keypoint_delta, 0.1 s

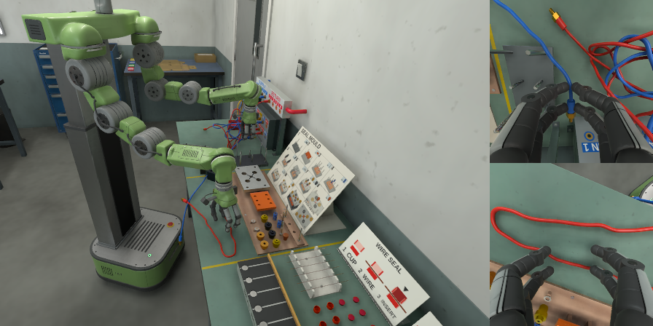R -27 733 771, 6 100 -8, -61 10 78, 60, tips 18 -38 147, 18 38 147, -18 38 147, -18 -38 147. L 52 653 1328, -3 100 4, -27 -5 96, 2, tips 19 7 147, 18 -11 148, -18 -11 146, -18 11 146. Base. Camera 756, 3 52 85, 100 -6 0

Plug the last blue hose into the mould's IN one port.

R500501500503499496498501503t500500500i500500500m500495500r500500500 L500500500502500496499500504t500471481i500542471m500538475r500462474 B500500500
